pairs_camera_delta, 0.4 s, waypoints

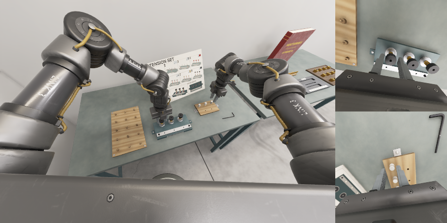R 327 -92 801, 0 59 81, 30 77 -56, 29. L -35 53 671, 0 58 81, 94 -27 19, 37. Base. Camera 652, 0 -59 -81

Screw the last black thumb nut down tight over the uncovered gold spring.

R: position x=+0 y=+0 z=+0 | L: position x=-1 y=+0 z=+0 rotation rx=+0.1 ry=-20.5 rz=-29.0 | base forward=+0 left=+0 turn_left=+0.0
